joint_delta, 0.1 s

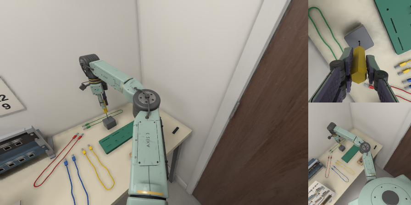R joints 22 103 -81 59 -83 104 -49, 855 96 175, 0 0 -100, -100 4 0, 20. Torso joints 619. Base. Camera 240 -26 567, 79 -25 -57, -30 -95 0

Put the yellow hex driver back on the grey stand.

R501495497503498495501480
